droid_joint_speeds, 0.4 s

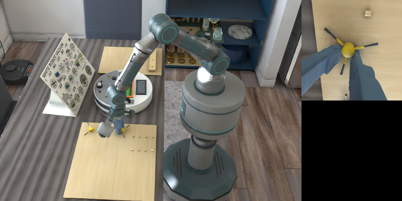R joints -28 45 103 2 32 40, 499 261 780, 0 2 -100, 24 97 2, 20. Torso joints 129. Base. Camera 337 1475 2103, 0 -74 -67, -100 -2 2

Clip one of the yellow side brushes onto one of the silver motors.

[0.00, -0.06, 0.01, 0.00, 0.06, 0.00, 1.00, 0.000, 0.000, 0.000, 0.000]
